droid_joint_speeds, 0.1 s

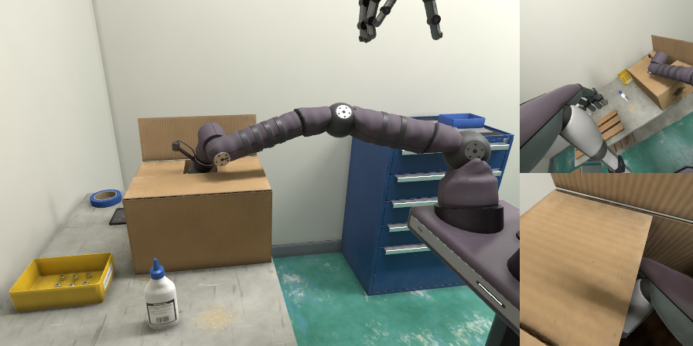R joints 16 67 25 44 -64 55 117, 866 -350 110, 42 41 -81, 6 -90 -43, 0, tips 17 30 122, 17 48 123, 7 36 68, -10 35 59, -22 34 53. L joints -52 4 10 85 -42 89 55, 414 6 610, 0 0 -100, -100 0 0, 114, tips 15 24 137, 21 -109 141, 4 -109 141, -13 -110 136, -28 -111 118. Torso joints 583. Camera 753 611 612, -13 -92 -38, -99 14 0

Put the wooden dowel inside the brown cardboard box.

[0.00, 0.00, 0.00, 0.00, 0.00, 0.00, 0.00, 0.94, 0.000, -0.015, -0.003, -0.003, 0.052, 0.003, 0.000, 0.004, 0.027, 0.000, -0.010, 0.031, 0.000, -0.007, 0.017, 0.00, 0.00, 0.00, 0.00, 0.00, 0.00, 0.00, 0.00, 0.000, 0.000, 0.000, 0.000, 0.000, 0.000, 0.000, 0.000, 0.000, 0.000, 0.000, 0.000, 0.000, 0.000, 0.000, 0.000]
